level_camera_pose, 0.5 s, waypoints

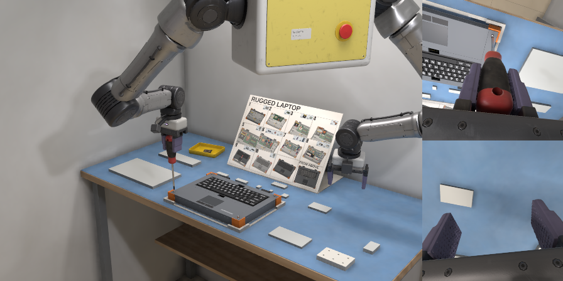R 430 710 1544, 6 98 17, 94 0 -34, 94. L -138 624 1652, 0 100 0, -80 0 60, 31. Base. Camera 829, 0 34 94, 100 1 0
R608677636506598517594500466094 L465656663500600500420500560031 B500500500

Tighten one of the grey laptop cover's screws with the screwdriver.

L465657663500600500420500560022
